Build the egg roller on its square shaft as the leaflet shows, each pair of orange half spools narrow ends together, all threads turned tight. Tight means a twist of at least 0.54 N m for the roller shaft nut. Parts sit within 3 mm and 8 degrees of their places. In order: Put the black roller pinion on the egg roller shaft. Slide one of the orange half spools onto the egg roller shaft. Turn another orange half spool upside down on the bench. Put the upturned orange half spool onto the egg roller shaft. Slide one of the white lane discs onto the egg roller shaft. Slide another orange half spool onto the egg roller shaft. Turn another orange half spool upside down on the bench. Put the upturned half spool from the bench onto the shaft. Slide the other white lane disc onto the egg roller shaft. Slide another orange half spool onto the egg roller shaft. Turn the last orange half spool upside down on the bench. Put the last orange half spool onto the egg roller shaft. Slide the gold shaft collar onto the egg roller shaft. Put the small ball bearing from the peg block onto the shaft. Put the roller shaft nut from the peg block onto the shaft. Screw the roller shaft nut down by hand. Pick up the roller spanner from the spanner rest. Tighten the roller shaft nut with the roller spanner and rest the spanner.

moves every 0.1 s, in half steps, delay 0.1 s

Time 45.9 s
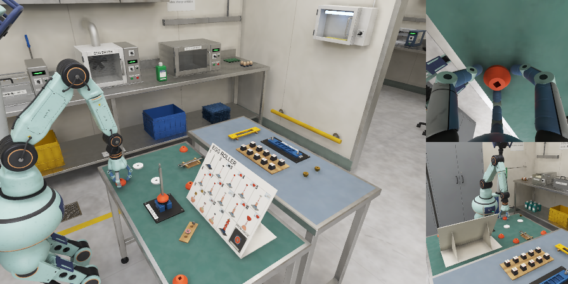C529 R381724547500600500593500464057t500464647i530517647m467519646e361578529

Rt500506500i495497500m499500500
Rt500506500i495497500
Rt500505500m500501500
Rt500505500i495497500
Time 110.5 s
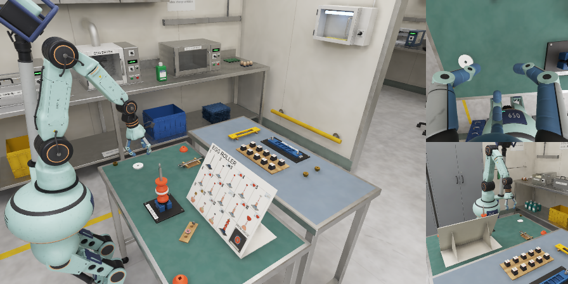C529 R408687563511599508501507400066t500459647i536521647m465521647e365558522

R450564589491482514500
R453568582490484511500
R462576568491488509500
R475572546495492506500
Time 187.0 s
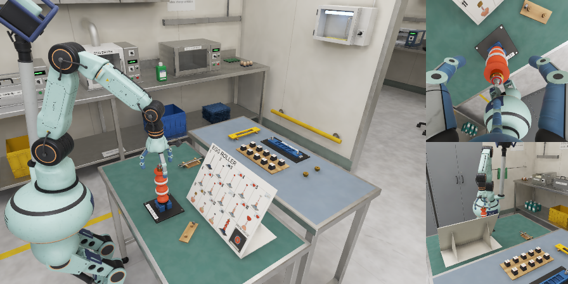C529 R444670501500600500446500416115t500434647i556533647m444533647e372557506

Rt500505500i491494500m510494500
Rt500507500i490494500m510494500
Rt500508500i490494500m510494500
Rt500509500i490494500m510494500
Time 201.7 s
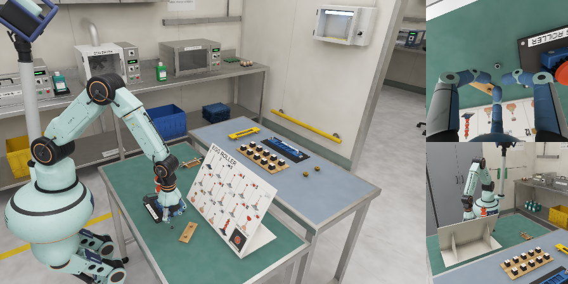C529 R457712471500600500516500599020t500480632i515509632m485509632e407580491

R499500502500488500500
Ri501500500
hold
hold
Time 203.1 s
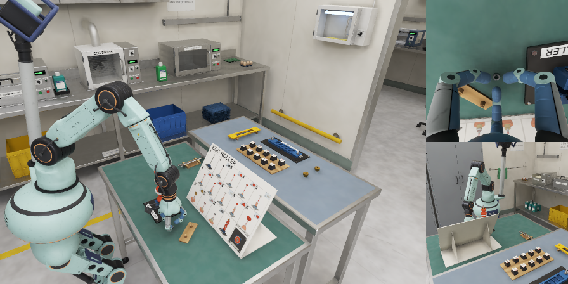C529 R457725471500600500510500599023t500480633i517510633m483509633e414589489

R500514500
hold
hold
hold
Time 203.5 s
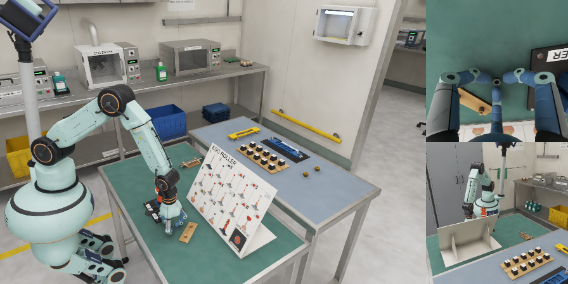C529 R457727471500600500510500599023t500480633i517510633m483509633e415590489

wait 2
Rt500505500i496497500m505498500
hold
Rt500505500i495498500m505498500
Rt500504500i495498500m505497500
Rt500504500i495498500m505497500
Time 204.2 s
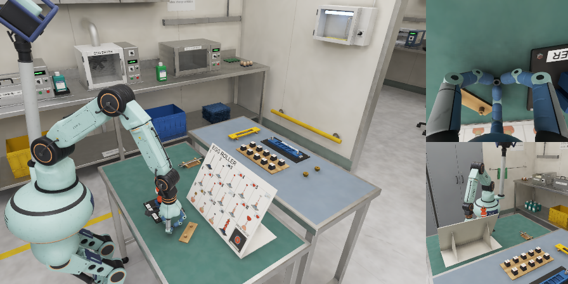C529 R457727471500600500510500599013t500486633i513507633m488507633e415590489

Rt500504500i495497500m505497500
Rt500500499i498499498m502499498
R500502500t500502497i496497495m505497495
hold
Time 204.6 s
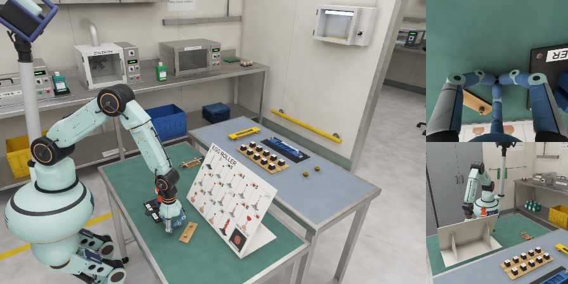C529 R457727471500600500510500599009t500487633i511506633m490506634e415590489

Ri496498497m504498497
hold
hold
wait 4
R500498500
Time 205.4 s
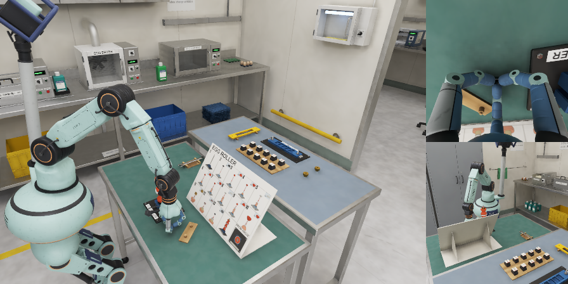C529 R457727471500600500510500599008t500487632i510506632m490506632e415590489

R500494500
R500480500
R500462500500498500500
R497430505500492500500
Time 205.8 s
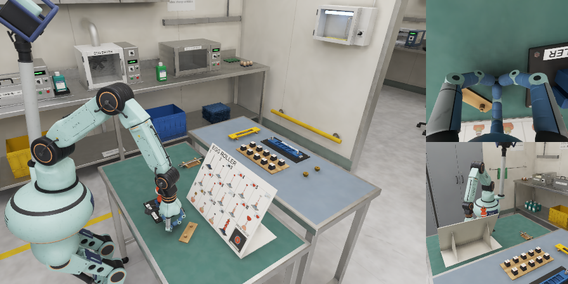C529 R457723471500600500510500600008t500487632i510506632m490506632e412587489

R494404513500484500500
R491386520500470500500
R489380528500456500500
R488384532502450501500
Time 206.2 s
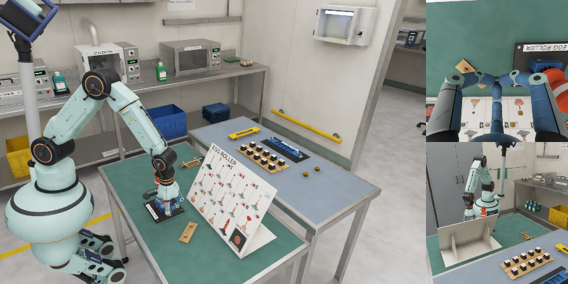C529 R455700475501600500489500599008t500488632i510506632m490506632e399573494

R486382535502444501500
R485386537500440500500
R483390541499436502500
R483406541499434502500
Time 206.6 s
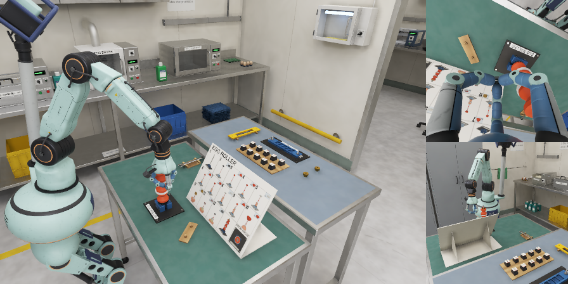C529 R452675483501600501448500585008t500488632i510506632m490506632e383562500

R485416542499432502500
R486434540499434502500
R484446543497436501500i497497498m503497498
R478464558497442501500
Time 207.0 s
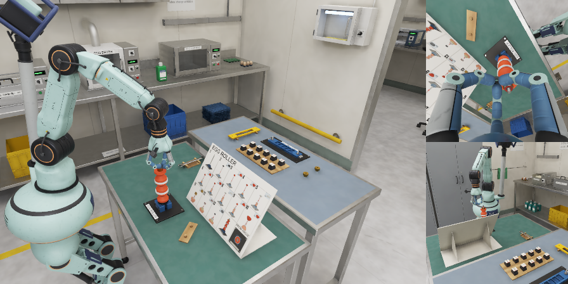C529 R449660492501600500413501549007t500487632i510506632m490506632e371557504

R472482571499454502500
R476498562499474502500
R484506543502490501500
R493508521502498501500
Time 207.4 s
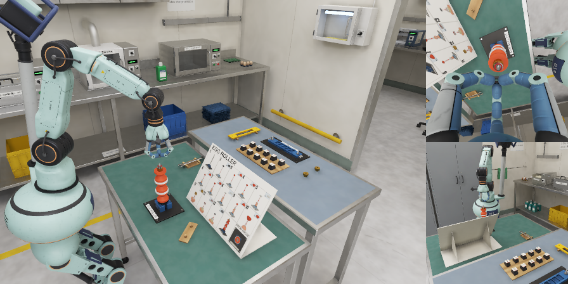C529 R444658505500600499404501529007t500487632i510506632m490505632e366555507

hold
R500500500
hold
hold
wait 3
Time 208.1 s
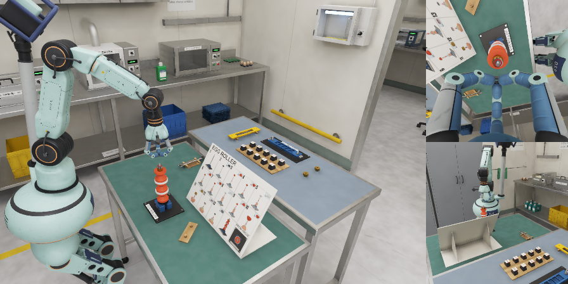C529 R443659506500600500404500529007t500487632i510506632m490505632e366555507

hold
R499510493
R500520485
R502524481
R501524483
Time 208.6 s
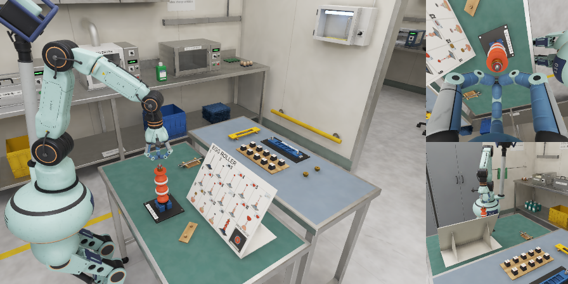C529 R444662503500600500404500529007t500487632i510506632m490505632e368556507

R500514491
R499504497
hold
hold
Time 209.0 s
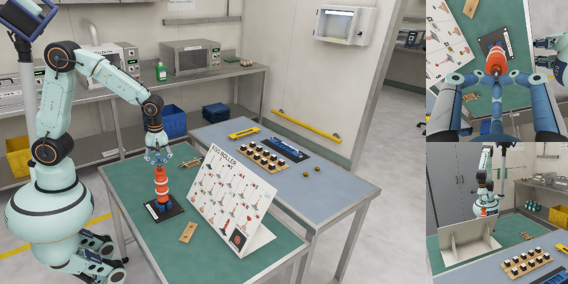C529 R443664502500600500404500529007t500487632i510506632m490505632e369556506

hold
R502502501
R502506501503500499500
R500506500
R498506499500500500500
R500506500
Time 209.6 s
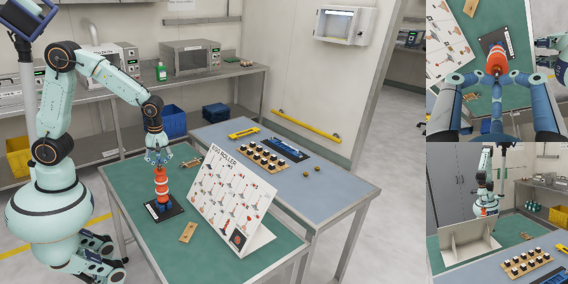C529 R444665502500600501404500529007t500487632i510506632m490505632e369556506

R500506500
R500506500
R500506500i499498499m502498498
R500506500m501498499
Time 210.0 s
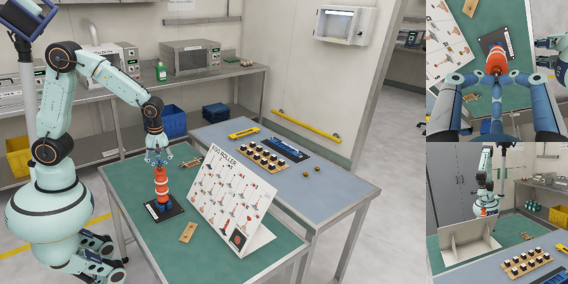C529 R444666502500600500404500529007t500487632i510505632m490505632e370557506

R500506500
hold
Rm501499499
R499500502m502498498
hold
Ri498498499
Rm502499499
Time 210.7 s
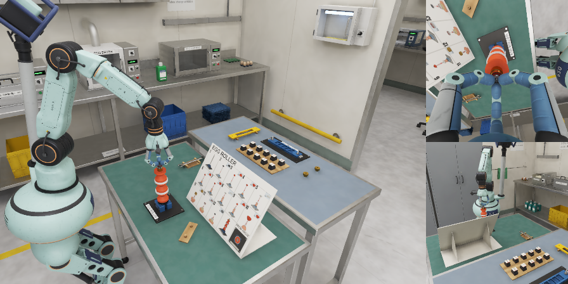C529 R444667502500600500404500529008t500487632i511505632m490504632e370557506

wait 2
Rt500502499i499499499m501500499
Rt500500499i499500500m499500500
Rt500498500i502501500m498501500
Rt500495500i504502500m496502500
hold
Rt500498500i503502500m496503500
Ri502502500
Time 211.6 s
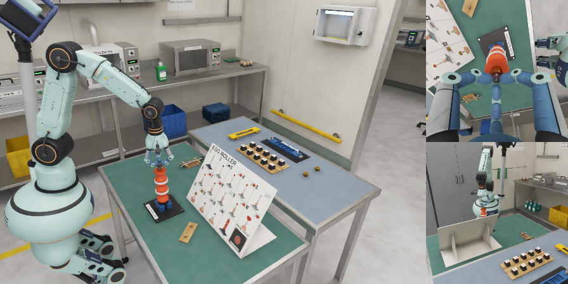C529 R444667502500600500404500529016t500482632i515507632m487506632e370557506

Rm498502501
Rm499502501
R501502498
R501502498499500502500t500505500i496498500m504498500
hold
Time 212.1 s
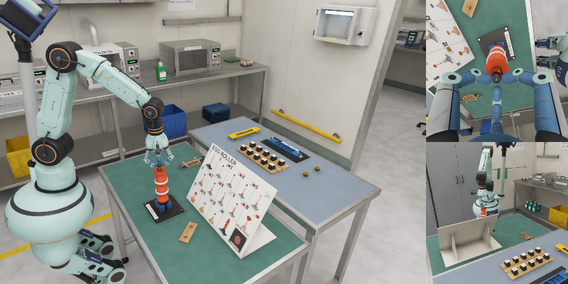C529 R444667502500600500404500529019t500483632i516508632m485509633e370557506

Ri496498500m504497500
Rt500499500i496498500m504498500
Ri496498500m504498500
Ri496498500m504498500
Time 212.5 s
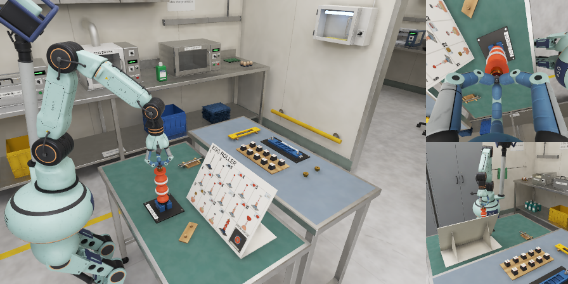C529 R444667502500600500404500529009t500486632i511506632m490506633e371557506

Rt500501500i498500499m501499499
R502502501t500503499i496499497m504498497
Rt500503498m504498496
Rt500502499
Rt500502499i496498497
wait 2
R500502500500544500500
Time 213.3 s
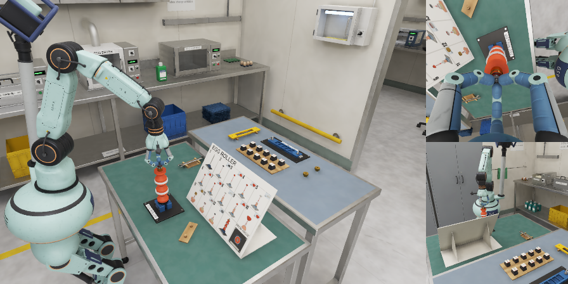C529 R444667502500600500404500529008t500487632i510506632m491505632e371557506

R500502500500586500500
R500502500503602499500
R500502500503604499500
R500502500500604500500
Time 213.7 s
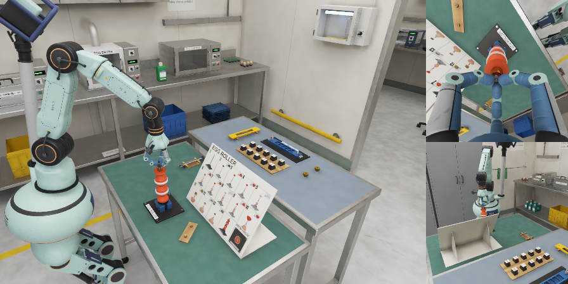C529 R444667502500600501437500578008t500487632i510506632m491505632e370557506

R500502500499606502500
R498502499502604501500
R498502499502602501500
R498502499502606501500
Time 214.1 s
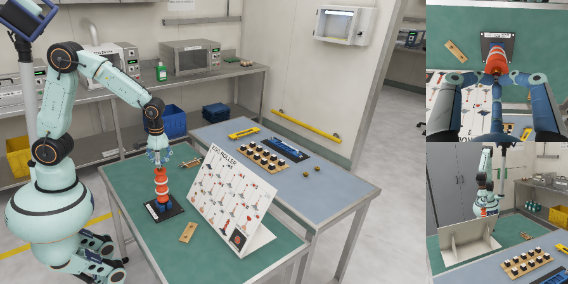C529 R444667502500600500510500599008t500487632i510506632m490505632e371557506

R497502501500606500500
R497502501500602500500
R497502501502604501500
R497502501502606501500
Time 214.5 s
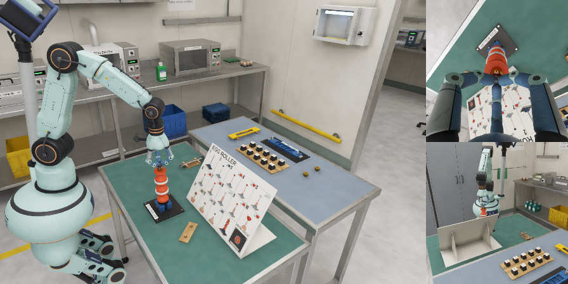C529 R444667502500600500577500564008t500487631i509506632m490505632e371557506

R497502501500606500500
R497500501500602500500
R497500501501604498500i498497499m505498498
R497502501503604499500
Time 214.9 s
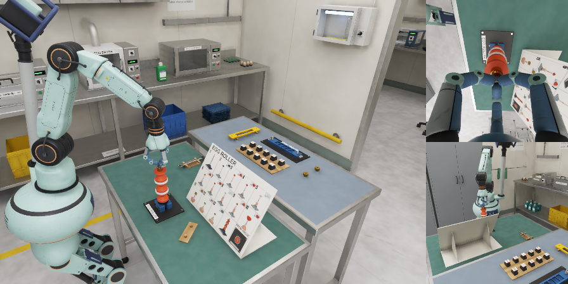C529 R444667502500600500599500490008t500487631i509506632m490506632e371557506

R497502503502604501500
R497502503502604501500
R497502503500604500500m505497497
R497502503500604500500
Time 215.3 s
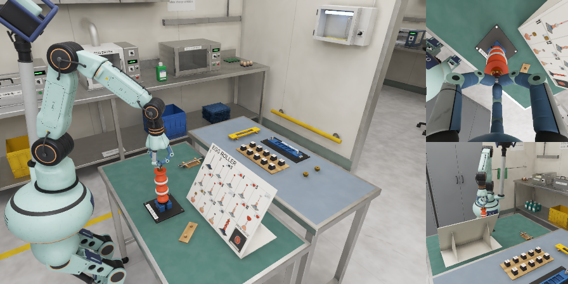C529 R444667501500600500564500423008t500488631i510506632m490506633e371557506

R498502504500606500500i496498497
R498502504502602501500
R498502504502602501500
R499502502500604500500i496497497
